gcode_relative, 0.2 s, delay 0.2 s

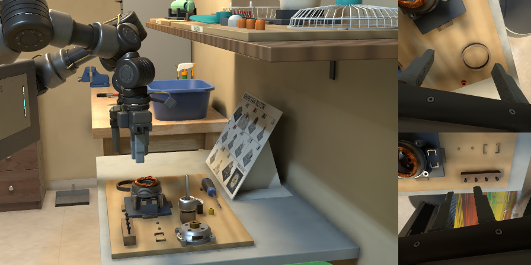R 562 -194 204, -1 0 -100, 50 -87 -1, 28. L 471 60 152, 1 0 -100, -95 32 -1, 89. Base. Camera 915 -1448 558, -15 96 -22, 99 15 -1

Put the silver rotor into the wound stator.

T1 G91 G1 X37.6 Y18.7 Z-13.6 A-0.3 B0.1 C0.0 S28.0
T2 G91 G1 X-24.2 Y36.5 Z8.6
